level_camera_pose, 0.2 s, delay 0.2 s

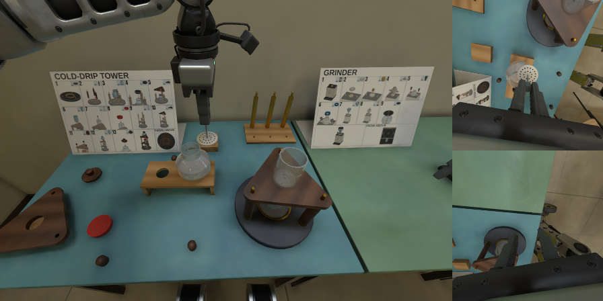R 396 243 157, -16 98 -6, 37 0 -93, 38. L -45 208 302, -1 100 0, 0 0 -100, 11. Base. Head 0 46. Camera 495, 0 72 69, 100 0 0
R599561289484598494537500407038 L489552325499600500500500400011 B500500500 E500500

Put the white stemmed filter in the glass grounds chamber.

L516545316500600500500500400000
